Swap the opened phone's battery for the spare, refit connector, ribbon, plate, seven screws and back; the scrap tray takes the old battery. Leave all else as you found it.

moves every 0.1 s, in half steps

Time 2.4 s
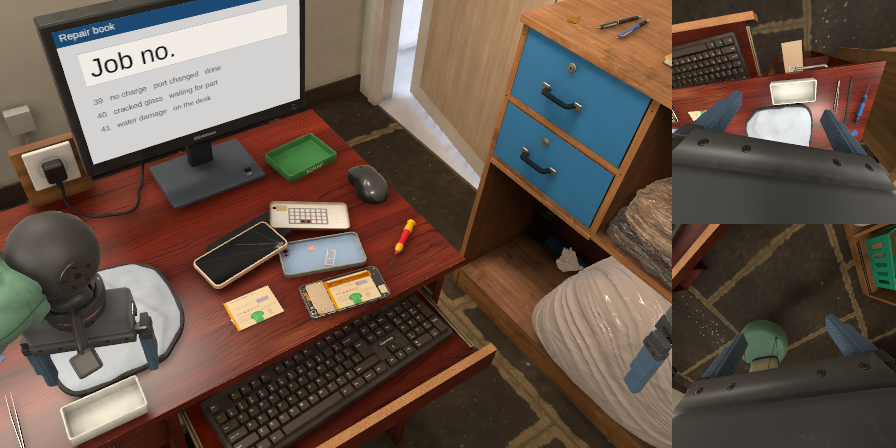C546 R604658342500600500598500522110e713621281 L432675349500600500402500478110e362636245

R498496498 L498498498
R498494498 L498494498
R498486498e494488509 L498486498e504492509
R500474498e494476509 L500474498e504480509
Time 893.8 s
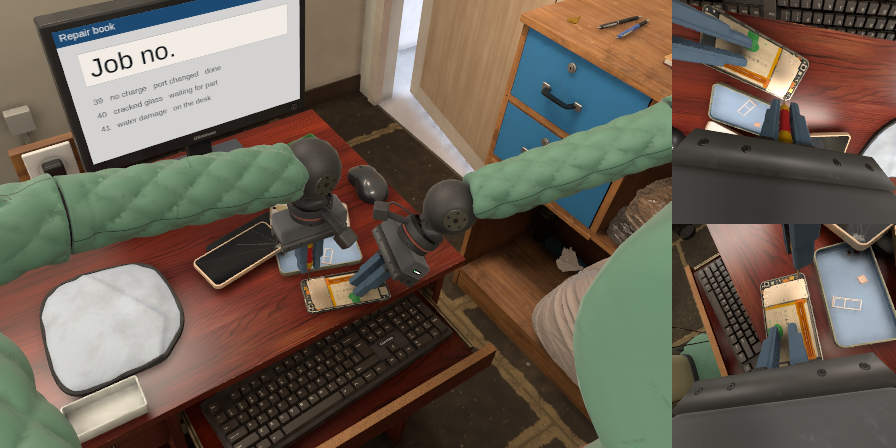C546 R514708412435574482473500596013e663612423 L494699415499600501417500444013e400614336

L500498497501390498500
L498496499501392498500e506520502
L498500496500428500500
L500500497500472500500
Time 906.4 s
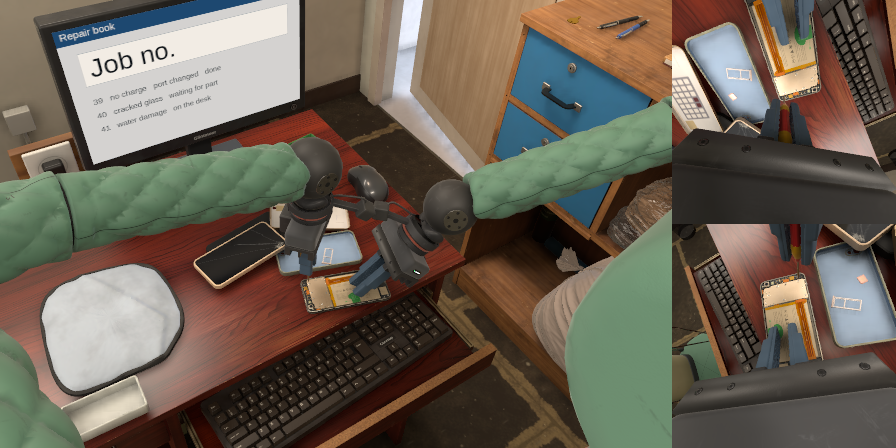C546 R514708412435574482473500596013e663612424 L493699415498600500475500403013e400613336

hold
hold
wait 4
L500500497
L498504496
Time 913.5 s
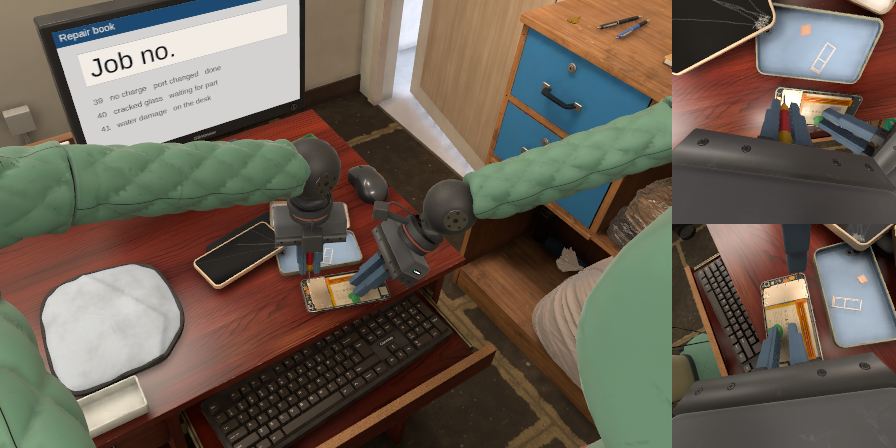C546 R514708412435574482473500596013e663613423 L494700415500600498600500504013e403601340

L498504499502574501500
L498504499500530500500
hold
hold
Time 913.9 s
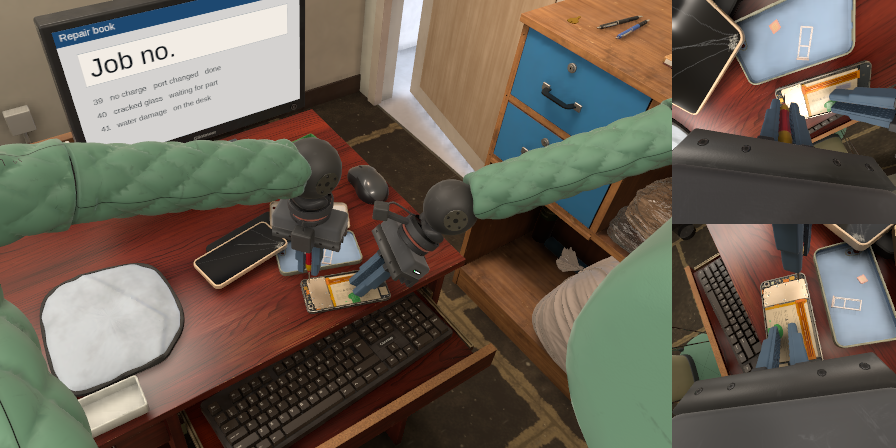C546 R514708412435574482473500596013e663613423 L494700415499600498596500471013e403600340

L500500497
L500494497502492501500
L500494497500454500500e503502503
L500494497500412500500
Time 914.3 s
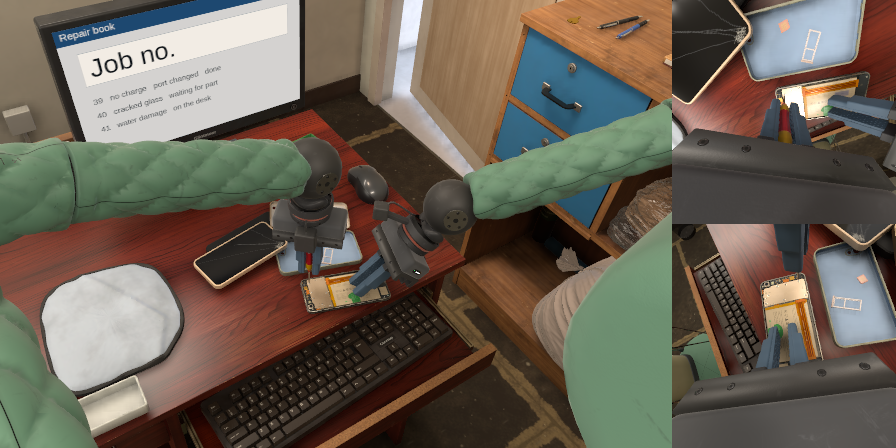C546 R514708412435574482473500596013e663613423 L494700415499600498599500483013e403600340

L500494497500390500500
L500496497500388500500e500514500
L498496499502388501500
L500496500502388501500e503510503
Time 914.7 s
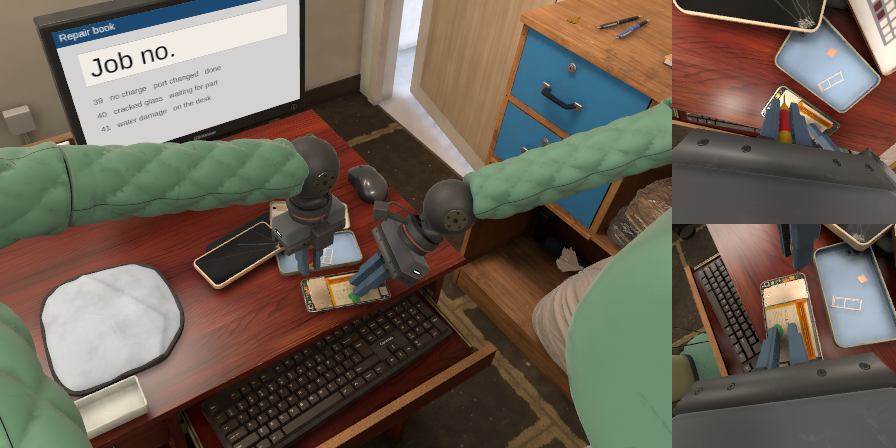C546 R514708412435574482473500596013e663613423 L494699415501600498580500561013e402601339

L501500498500390500500
L501498498501388498500e502510501
L500498497500386500500
L500496500500386500500
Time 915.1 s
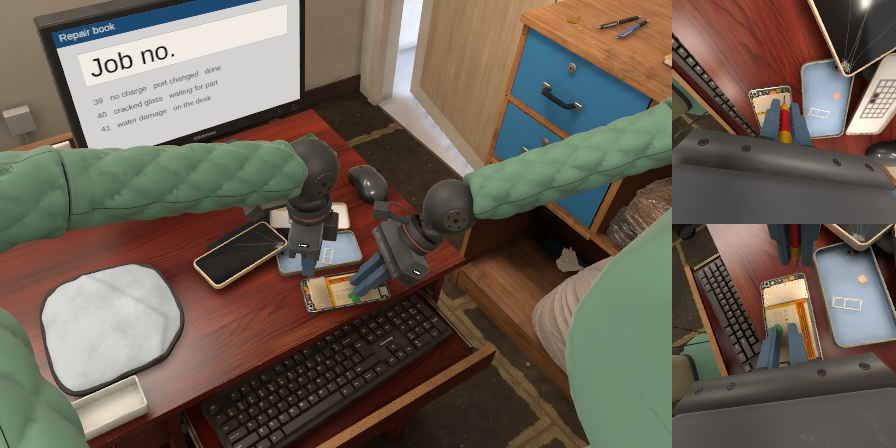C546 R514708412435574482473500596013e663613423 L494699415501600500501500600013e402602338

L500498500500386500500e502514501
L498498499500388500500
L498496499500388500500e502514501
L498498499500390500500
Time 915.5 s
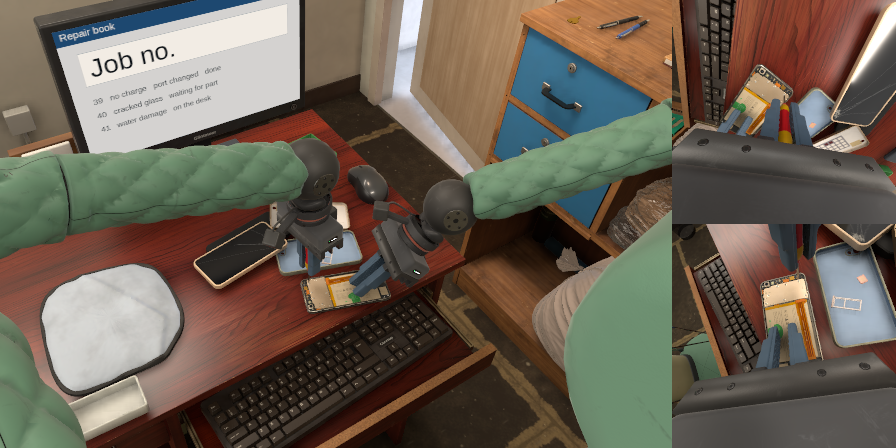C546 R514708412435574482473500596013e663613423 L494699415501600501427500568013e401604338

L498498499500388500500e503514503
L500498497500388500500
L500496497500388500500e503516503
Re485500508 L497498497500388500500
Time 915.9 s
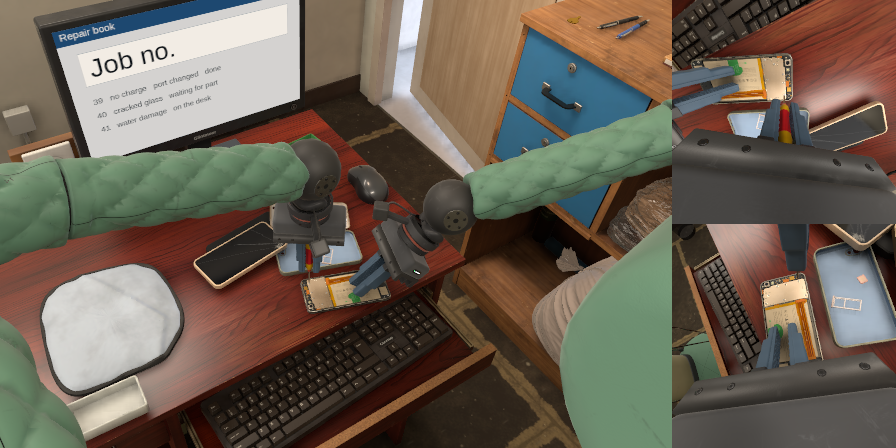C546 R514708412435574482473500596013e664614423 L494699415500600501400500494013e401606338

L497498497500388500500
L498496499501386498500
L498500496500390500500e503526500
Re489504506 L498498496500388500500
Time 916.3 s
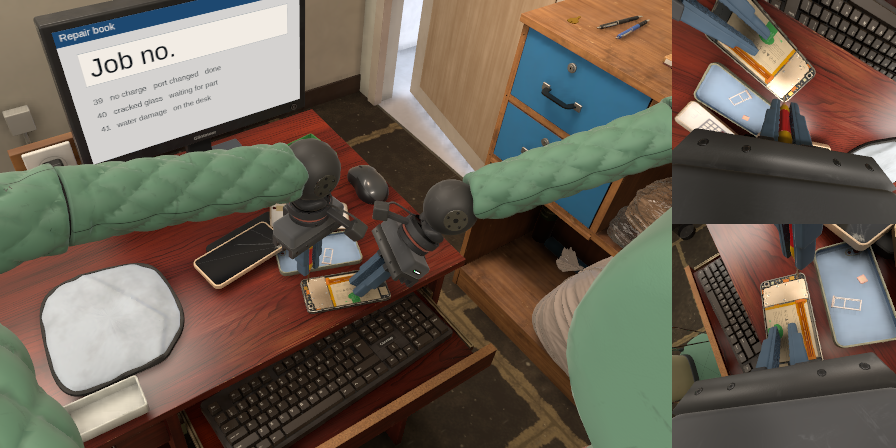C546 R514708412435574482473500596013e663612423 L493699415499600501429500429013e400609337

L500498497500392500500e506516505
L500502497500428500500
L500496500502472501500
L501500498502494501500
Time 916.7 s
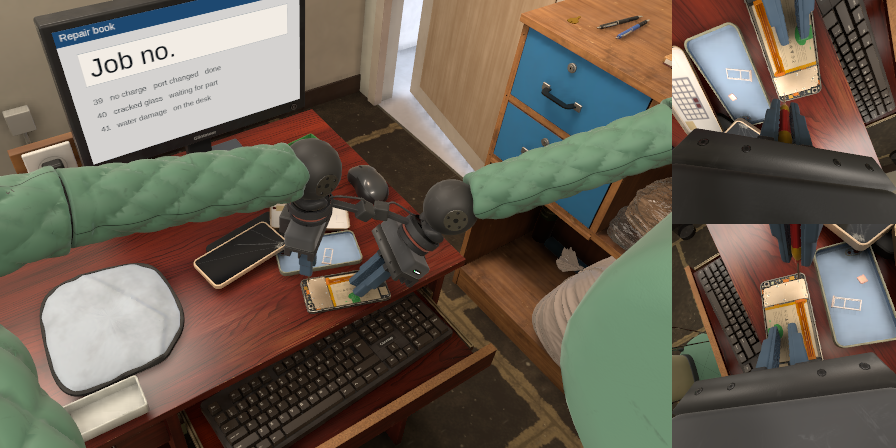C546 R514708412435574482473500596013e663613423 L493700415498600501475500403013e400611337

hold
L500500497
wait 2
L500500497499500502500
hold
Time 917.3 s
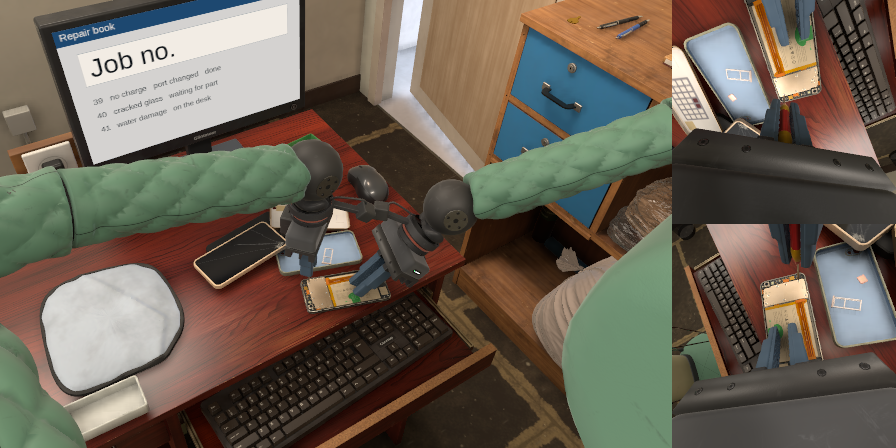C546 R514708412435574482473500596013e663613423 L494700415498600501475500403013e401611337

hold
hold
L498502499500546500500
L498504499501592498500e505500504
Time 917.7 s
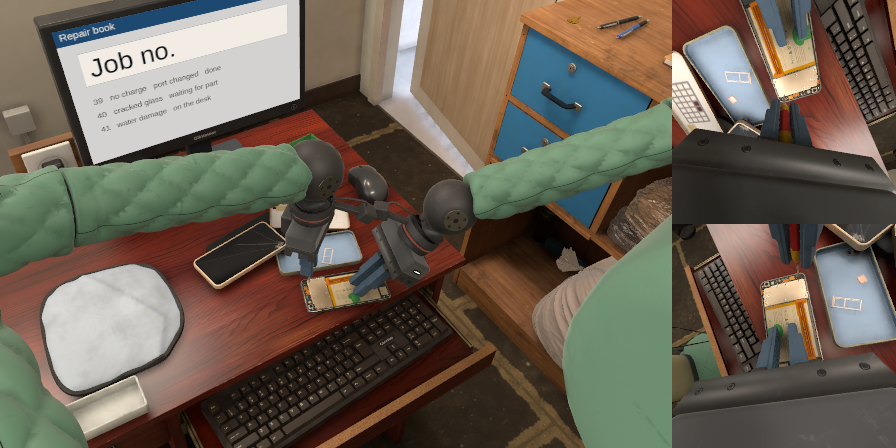C546 R514708412435574482473500596013e663613423 L494700415498600500471500404013e401610338

L498506499500610500500
L498506499500612500500e508494507
Re488508505 L500506497500614500500
L500506497500612500500
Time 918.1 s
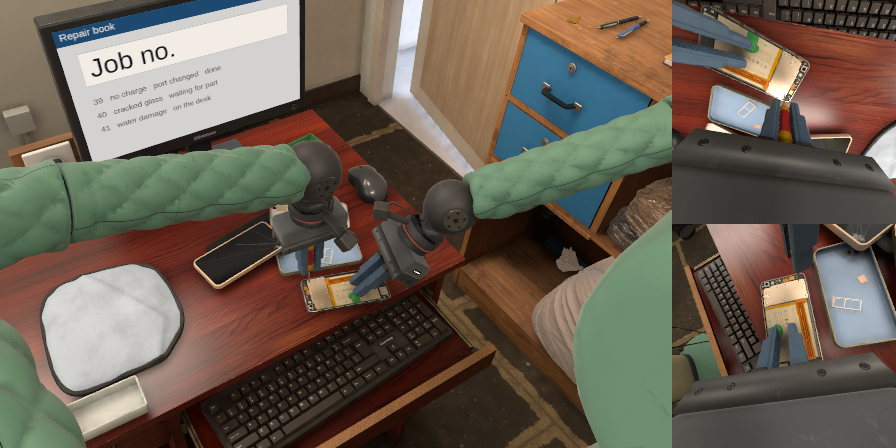C546 R514708412435574482473500596013e663612423 L494700415499600502407500463013e401607337

L500506497499612502500e508498509
Re488504505 L500506497499616502500
L500506497500614500500
L500506497500612500500
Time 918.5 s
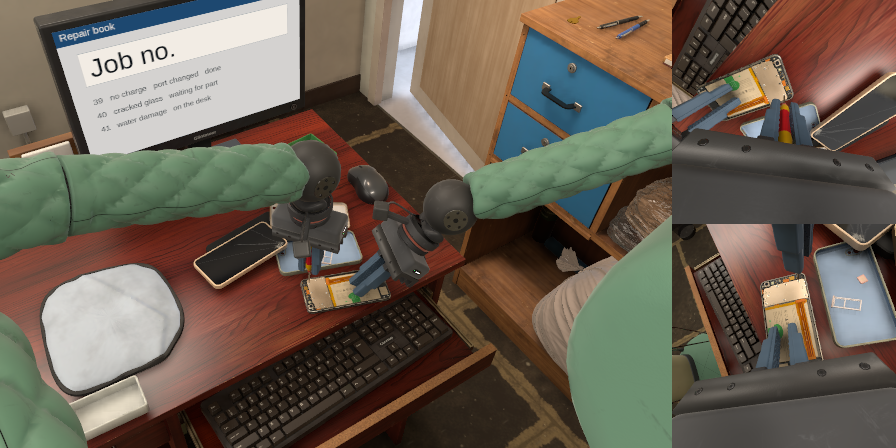C546 R514708412435574482473500596013e663613423 L494700415500600502405500533013e401604338

L498506496500614500500
L498506496500614500500e508500507
Re490508505 L498506496500614500500
L498506496500612503500e511498509
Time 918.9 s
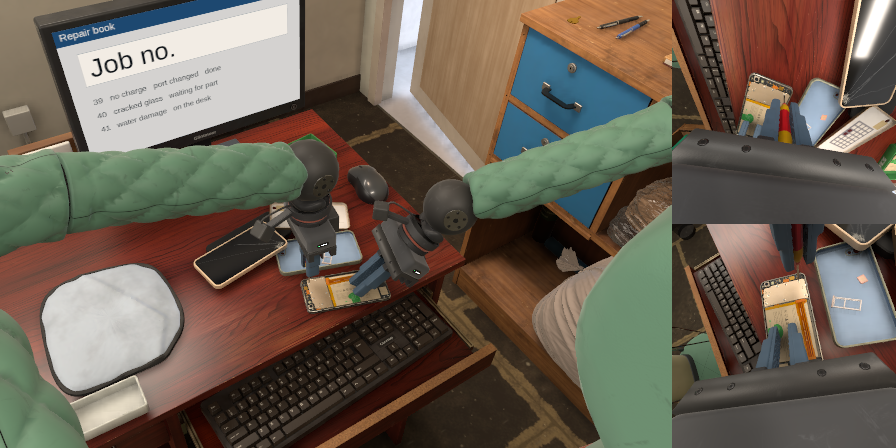C546 R514708412435574482473500596013e663612423 L494700415502600500469500595013e401603338

Re488512505 L498504496500614503500
L498506496500614500500e511500509
Re493510505 L498504496500614500500
L498506496500614500500e509498511
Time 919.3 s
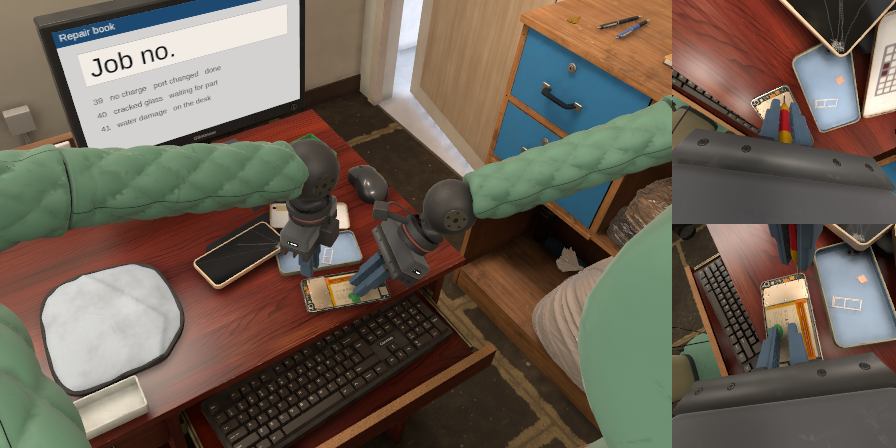C546 R514708412435574482473500596013e663612424 L494700415501600500550500587013e402602339

L498506496499610502500
L497504497499614502500e511502509
Re485500508 L497504497500616500500
L497504497500612500500
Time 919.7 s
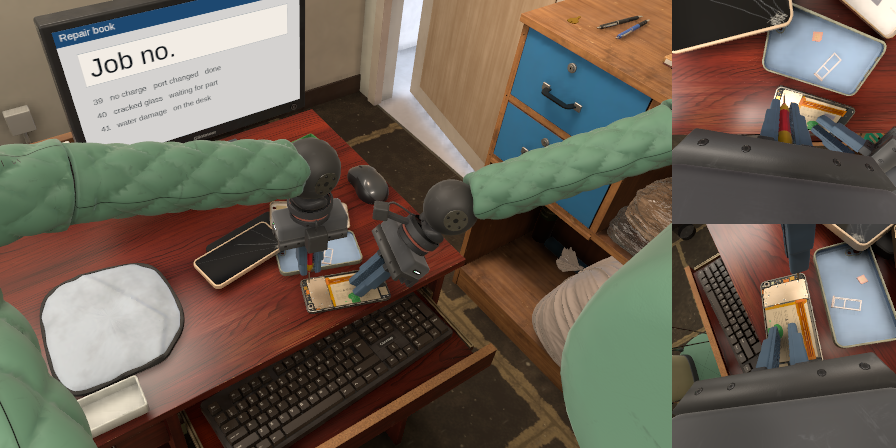C546 R514708412435573482473500596013e663613423 L494700415500600498597500522013e403600340

L497504497500606500500e509502508
Re488506505 L497504497500572500500
Le505508507
hold
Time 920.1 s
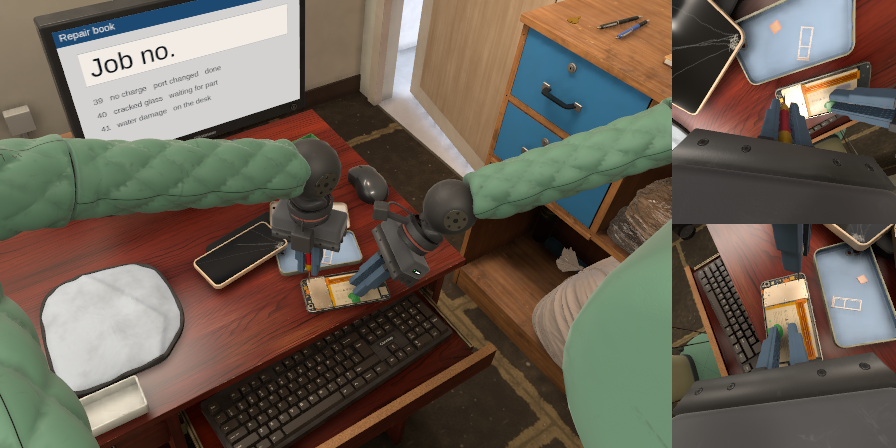C546 R514708412435574482473500596013e663612424 L494700415500600498596500471013e403599340

L500504497500500500500
hold
hold
L500500497
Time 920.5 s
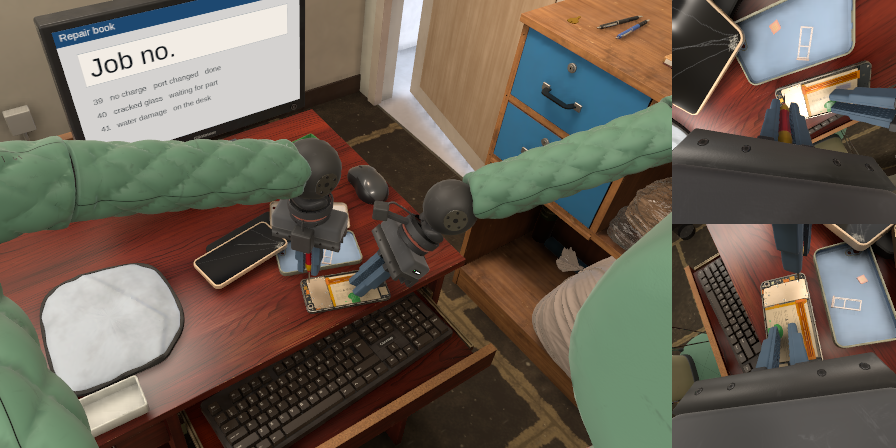C546 R514708412435574482473500596013e663612424 L494700415499600498596500471013e403599340

L500494497500492500500
L500494497500454500500
L500494497500412500500e502510504
L500496497500390500500
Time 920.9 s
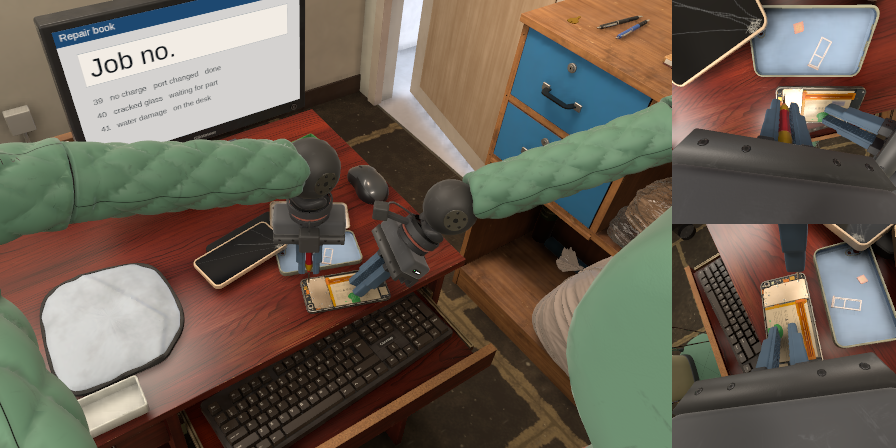C546 R514708412435574482473500596013e663612424 L494700415500600498599500513013e403600340

L501494498502388501500e502508504
L501496498502388501500
L501496498500388500500e503510503
Re488510505 L500498497500386500500
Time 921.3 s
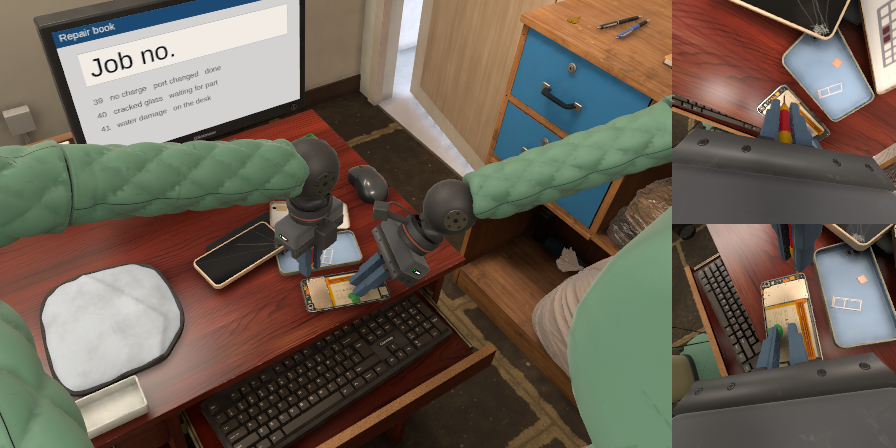C546 R514708412435574482473500596013e663612424 L494699415501600499566500575013e402601339

L500498500500388500500
L500500500500388500500e502516501
L500496500500390500500
L498496499500386500500e503512503
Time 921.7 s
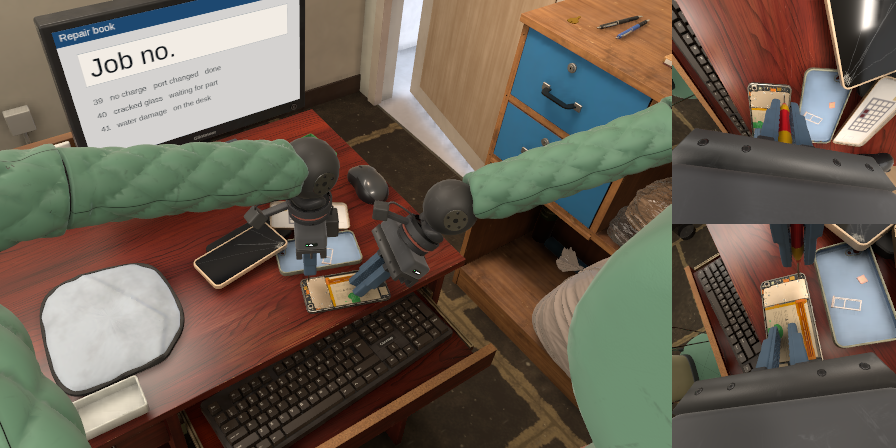C546 R514708412435574482473500596013e663612423 L494699415501600500480500598013e402602339

L500498497500386500500
L498498499500388500500e502512501
L498498499500388500500
L498498499500390500500e503512503
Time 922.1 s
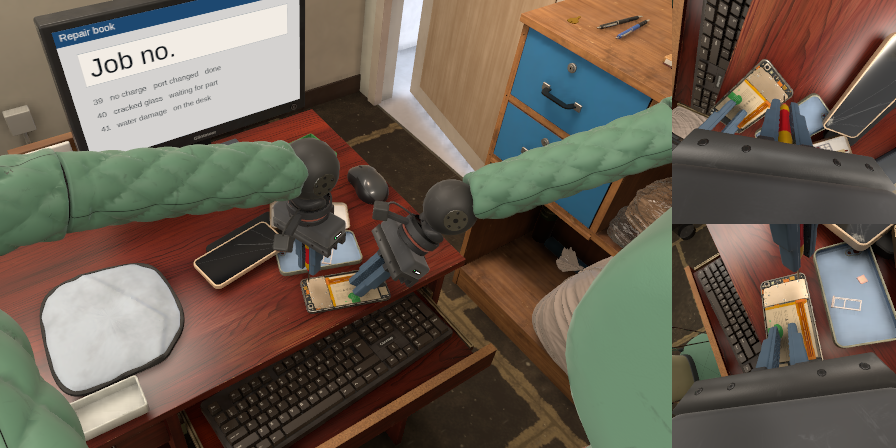C546 R514708412435574482473500596013e663612423 L494699415501600501415500553013e401603338

L500498497500388500500
L497496497500386500500e503514503
L497498497500388500500
L498498499500386500500e503516503
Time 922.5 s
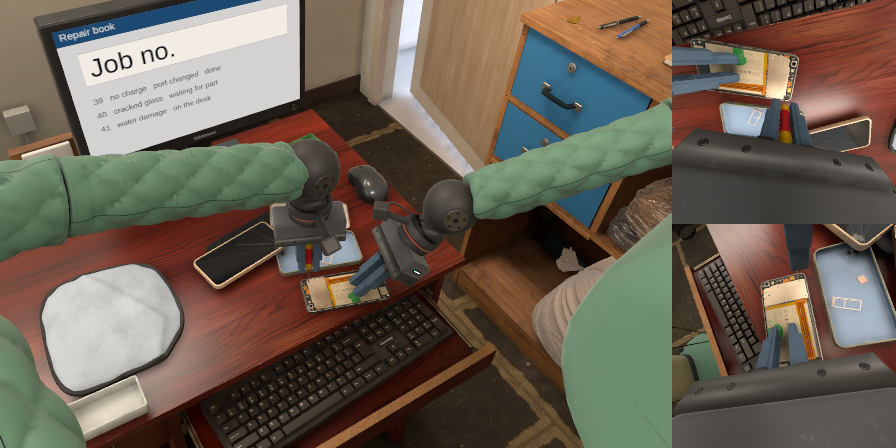C546 R514708412435574482473500596013e663613423 L494699415500600501404500472013e401605338

L500498497500388500500
L500496497500388500500
L498496496500386500500e504518501
Re486502507 L498498496500394500500
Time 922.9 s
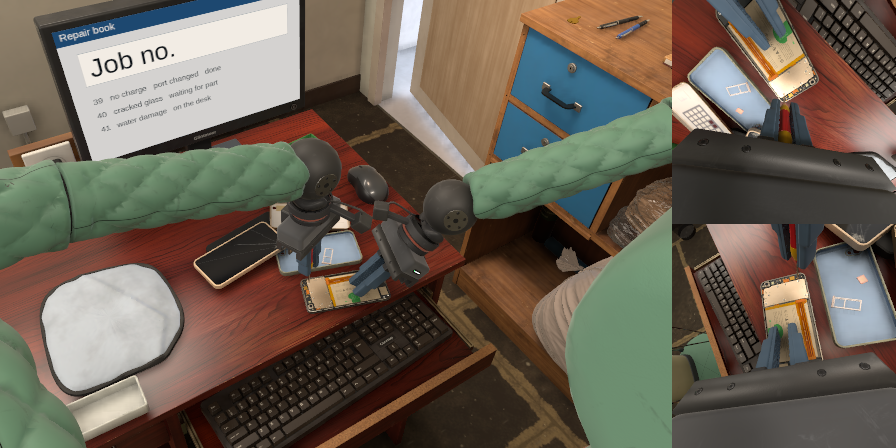C546 R514708412435573482473500596013e663613423 L494699415499600500446500416013e401608337

L500500497502430501500
L500504497502472501500
L500498500
L500500497500500500500
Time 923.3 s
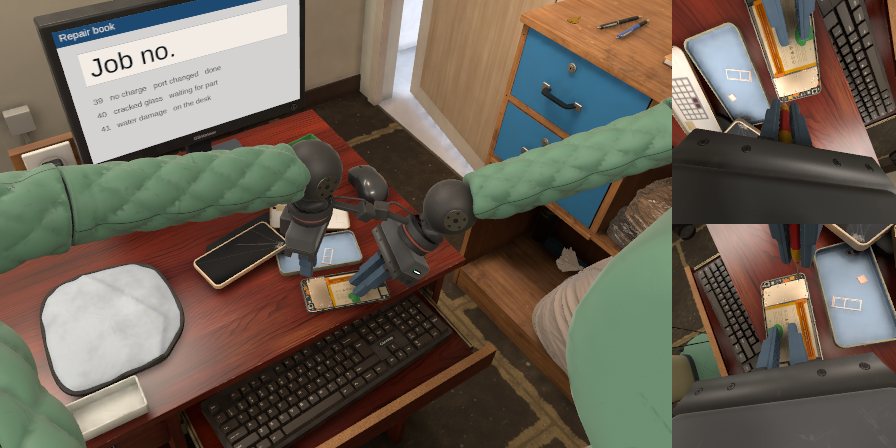C546 R514708412435573482473500596013e663613423 L494700415498600501475500403013e401609337

L500500497
L500500497499500502500
hold
hold
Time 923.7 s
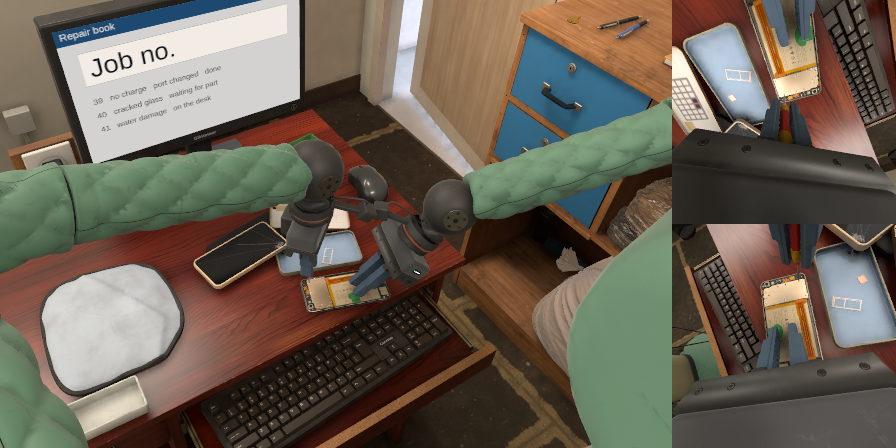C546 R514708412435573482473500596013e663613423 L494700415498600500475500403013e401609338

hold
L498502499500546500500e506502505
L498504499500592500500e506496505
L498506499500610500500
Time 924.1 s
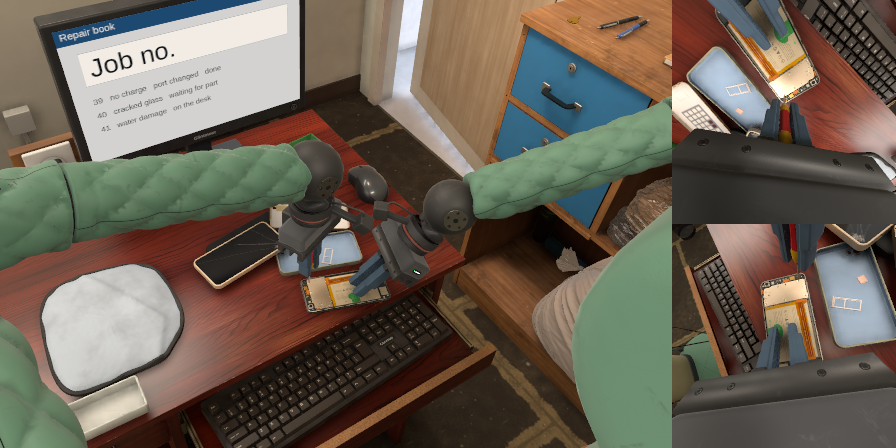C546 R514708412435574482473500596013e663612423 L494700415498600501438500421013e401608338

L498506499500614500500e505494507
L498506499500614500500
L500506497499616502500e508496507
L500506497499616502500
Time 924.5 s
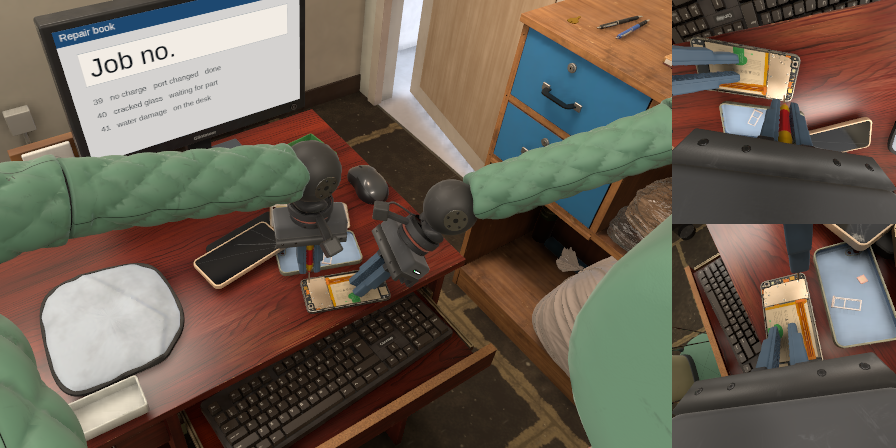C546 R514708412435574482473500596013e663613423 L494700415500600502402500482013e401606338

L500506497500614500500e508496509
L500506497500612500500
L500506497500614500500e508500507
L498506496500614500500
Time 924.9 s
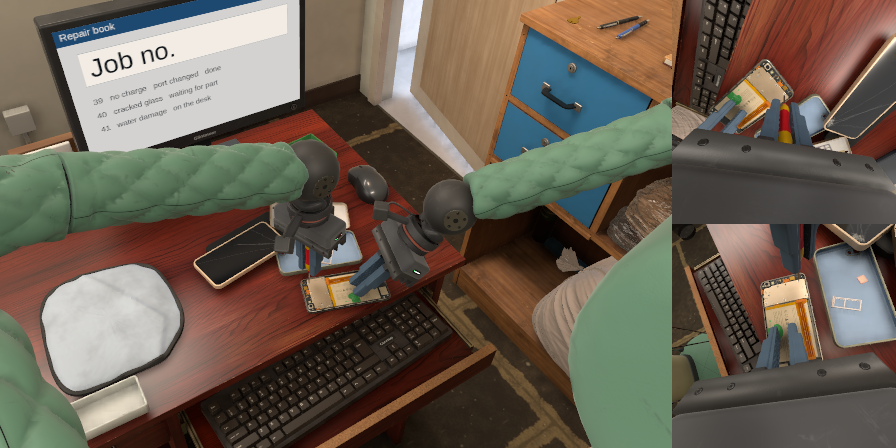C546 R514708412435574482473500596013e663613423 L494700415501600501420500560013e402603338

L498506496500614500500
L498506496502614501500e508502509
L498506496500614503500
L498504496500614503500e511502509
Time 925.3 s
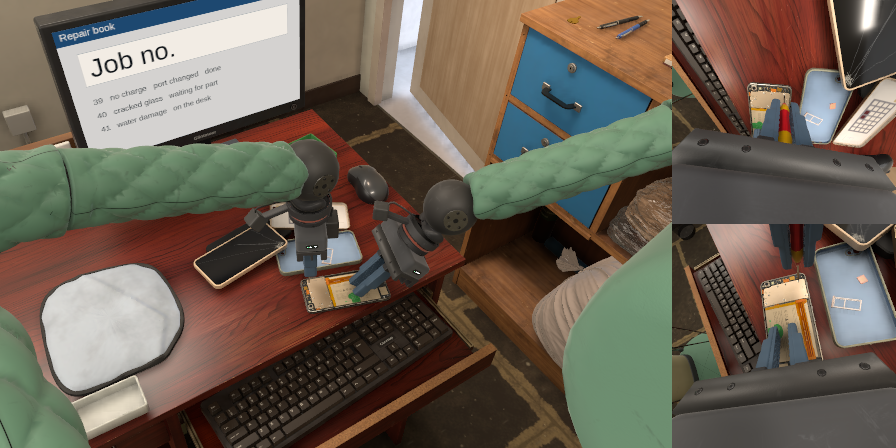C546 R514708412435573482473500596013e664614423 L494700415501600500500500600013e402602339

L498506496500614500500
L498506496500614500500e509500511
L498504496500612500500
L498504496502612501500e511502509
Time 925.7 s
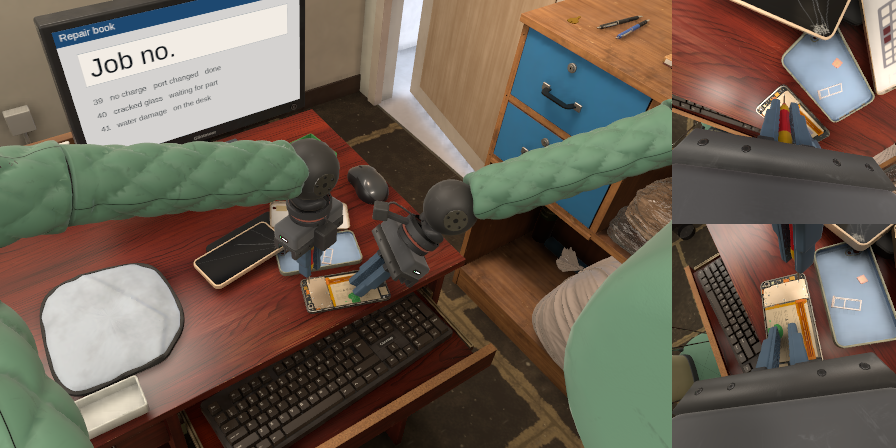C546 R514708412435574482473500596013e663614423 L494700415501600499566500575013e403600339

Re485500508 L497506497500614500500
L497504497499612502500
L497504497502614501500e511506509
Re488506505 L497504497502606501500
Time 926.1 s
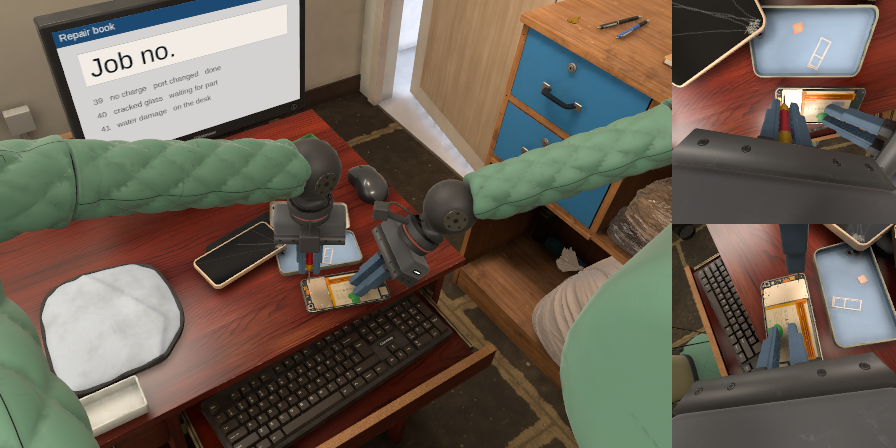C546 R514708412435573482473500596013e663613423 L494700415500600498600500493013e404599340

L497504497500572500500
hold
hold
hold
hold
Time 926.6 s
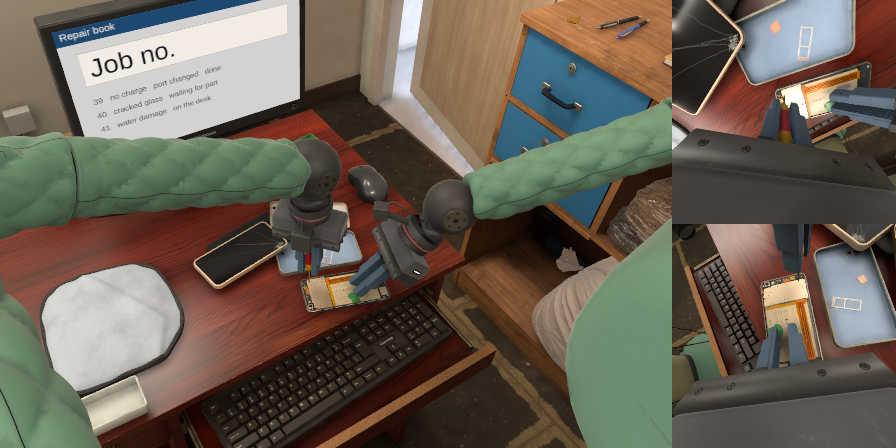C546 R514708412435574482473500596013e663613423 L494700415500600498596500471013e404598341

L498500496
L498494496502492501500
L500494497500454500500
L500494497500414500500
L500496497500392500500e502514501
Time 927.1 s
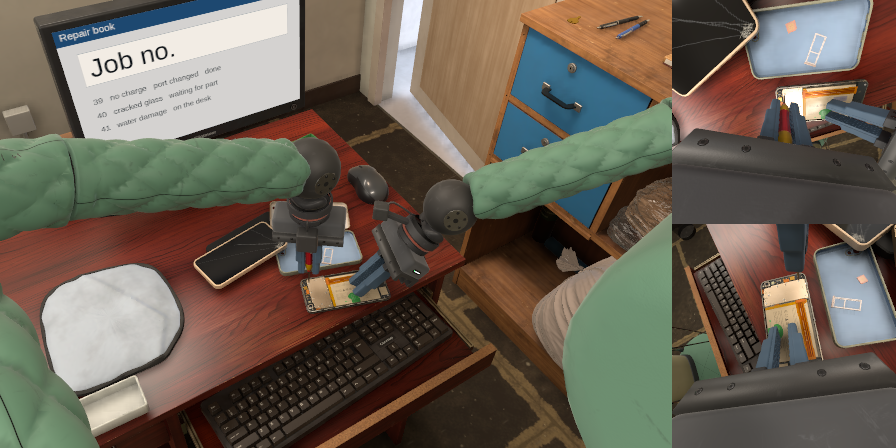C546 R514708412435573482473500596013e663613423 L494700415500600498600500502013e403599340

L501496498500388500500
L501496498500388500500e503512503
Re483500507 L501496498500388500500
L501498498500386500500
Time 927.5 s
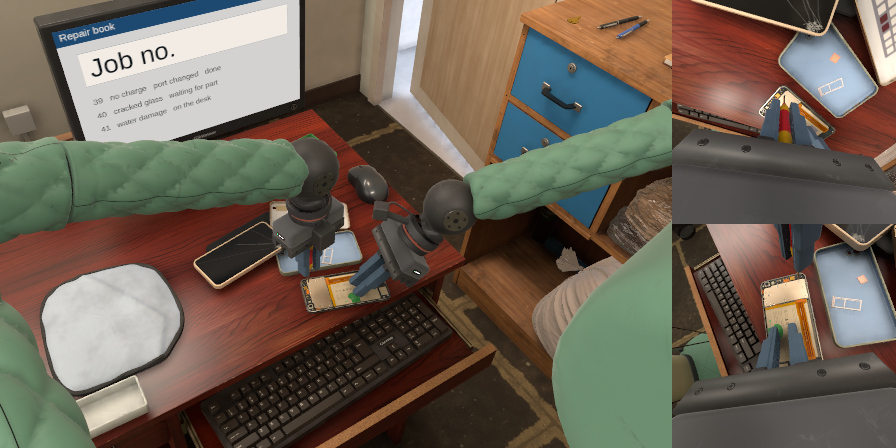C546 R514708412435574482473500596013e664614423 L494700415501600499566500575013e403599339

L500496500500390500500
L500502497500390500500
L498496499500386500500e502516501
L498498499500388500500
